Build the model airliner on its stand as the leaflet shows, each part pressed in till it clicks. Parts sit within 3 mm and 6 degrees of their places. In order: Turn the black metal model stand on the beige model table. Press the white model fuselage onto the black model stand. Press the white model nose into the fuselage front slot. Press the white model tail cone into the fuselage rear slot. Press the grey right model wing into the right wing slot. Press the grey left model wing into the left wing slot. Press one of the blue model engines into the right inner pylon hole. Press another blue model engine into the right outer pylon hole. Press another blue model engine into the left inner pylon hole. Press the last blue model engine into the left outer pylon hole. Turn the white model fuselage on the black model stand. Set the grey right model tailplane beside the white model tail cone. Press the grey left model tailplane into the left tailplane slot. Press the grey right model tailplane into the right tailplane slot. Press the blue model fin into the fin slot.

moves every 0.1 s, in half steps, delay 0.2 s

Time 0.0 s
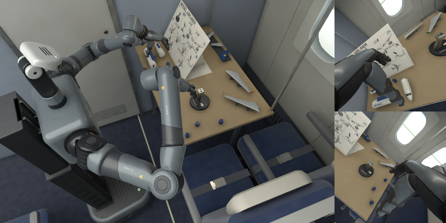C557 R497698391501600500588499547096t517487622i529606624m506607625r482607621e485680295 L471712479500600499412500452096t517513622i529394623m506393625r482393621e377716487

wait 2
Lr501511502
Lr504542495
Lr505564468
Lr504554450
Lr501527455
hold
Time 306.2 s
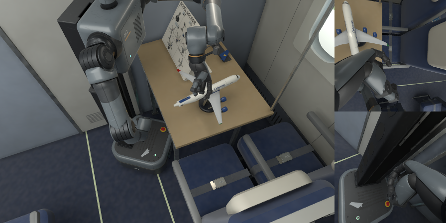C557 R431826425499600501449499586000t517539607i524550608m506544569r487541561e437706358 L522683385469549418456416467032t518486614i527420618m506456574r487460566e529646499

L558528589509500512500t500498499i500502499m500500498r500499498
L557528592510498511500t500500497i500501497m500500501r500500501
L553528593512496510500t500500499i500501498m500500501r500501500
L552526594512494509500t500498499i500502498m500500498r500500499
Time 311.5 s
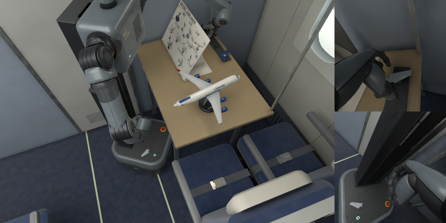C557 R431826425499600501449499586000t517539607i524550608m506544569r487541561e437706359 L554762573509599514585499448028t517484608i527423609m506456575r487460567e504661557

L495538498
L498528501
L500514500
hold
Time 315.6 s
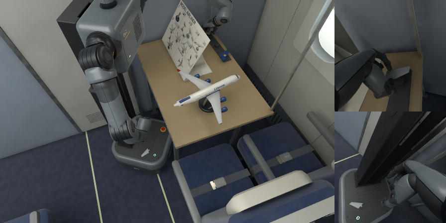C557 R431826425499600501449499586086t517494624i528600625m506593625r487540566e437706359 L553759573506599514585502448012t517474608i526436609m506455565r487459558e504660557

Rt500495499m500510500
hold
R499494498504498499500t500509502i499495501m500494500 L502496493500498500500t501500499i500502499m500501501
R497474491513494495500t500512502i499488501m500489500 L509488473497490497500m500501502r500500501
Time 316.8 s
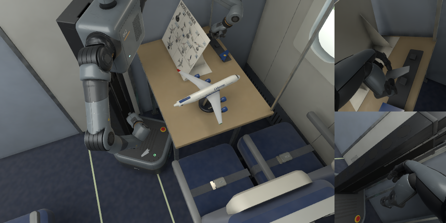C557 R433794419507590544432472568047t517514624i526577625m506579625r487540567e422689339 L565748542514599509597488479012t518474607i526436609m506456568r487459560e510660550

R555406512505480479500t500509500i499494500m500494500 L525476395495464493500
R561410516501480478500t500509500i500495500m500494500 L521476394493462494500
R564414519497480475500t500501499i500497499m500497499 L516474394494462496500
R568418522495478474500t500500499i500498500m500498500 L512472393496462499500
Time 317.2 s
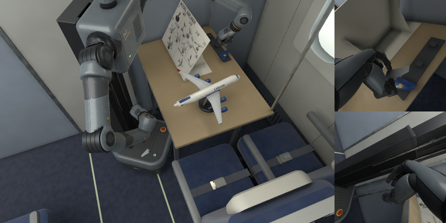C557 R445773422514586549420481557026t517525624i525567625m506568625r487540567e428677333 L571743520516598510598483507012t518474607i526436609m506456568r487459560e515662543

R572422523494478472500t500500499 L506470394494460502500
R575424526493476470500t500505500i500498500m500498500r500500499 L499468394495460504500
R575428526491476469500t500507499i500497499m500496499r500500497 L494466396496462506500
R577432525490476467500t500501501i500501500m500499500r500501500 L488464398495464508500
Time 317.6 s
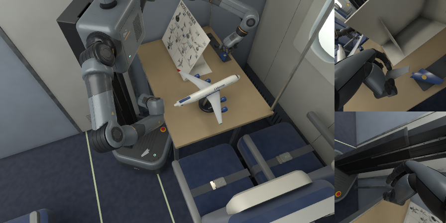C557 R461756427524584548409502542022t517526623i525564625m506566625r487540567e439670331 L573736497512599511592485536012t518474607i526436609m506456568r487459560e519664535

R579434524491476465500t500500501i500502500r500500501 L482462400495464510500
R582436525493476462500t500499501 L474462401496466512500
R585440524491476459500 L470464400497470514500
R587444521492478456500 L464466402497472516500
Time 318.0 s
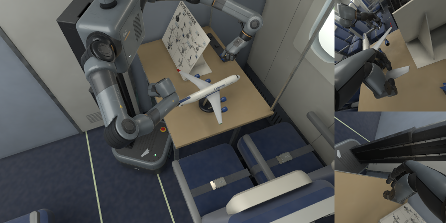C557 R479741432537580548407528525020t517528624i525565625m506564625r487540566e452664333 L569728475502600510580493559012t518474607i526436609m506456568r487459560e521665529

R588448519494478455500e549466518 L459468404497476516500
R591452516493480451500 L453474406498482518500e508506469
R594456512492486450500 L450480410499488520500
R596460507491492448500 L452484415500490517500
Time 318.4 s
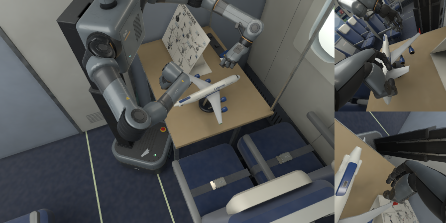C557 R498729437554567551420559508019t517529624i525565624m506564625r487540567e462657337 L560722454488599508569503572012t518474607i526436609m506456568r487459560e523666522

R594466500490498450500 L458492426501492515500
R590470495488508455500 L467500444502492510500
R580474492487514460500 L476504464500492506500
R571478491488516466500 L487504483
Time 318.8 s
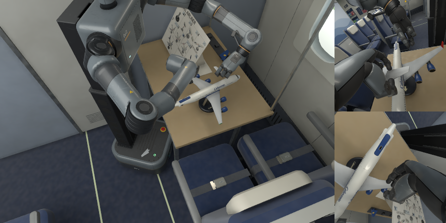C557 R520721437574547548446584501019t517529624i525565624m506564625r487540567e468652340 L551719438476597508564510576012t518474607i526436609m506456568r487459560e524668514

R559482493490514474500
R547488494492510479500
R531494497494504485500 Lt499500500i500503499m500500501r500500501
R515496499497502492500
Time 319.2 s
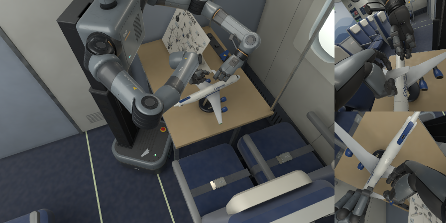C557 R534716436587532537466594498019t517529624i525565624m506564625r487540567e472652344 L549720436475597507562511578012t518475607i526436609m506456568r487459560e524669513

R504498499
hold
hold
hold
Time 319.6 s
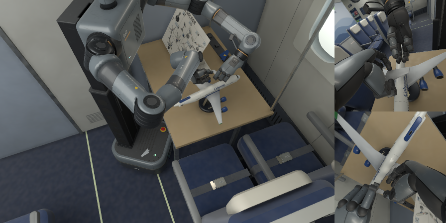C557 R536716435588531536468595498019t517529624i525565624m506564625r487540567e473653344 L549720436475597507562511578012t517475608i525436609m506456569r487459561e524669513

R511506496497500497500e507496506 L500500500501500502500
R524512491494502496500
R526510497494502496500
R522508503
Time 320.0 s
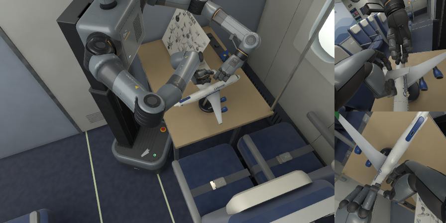C557 R538717434589530535470595496019t517529624i525565624m506564625r487540567e474652345 L549720436474596507562511578012t517475608i525436609m506456569r487459561e524669513

R522506507
R522504507
R518502508
R517502506
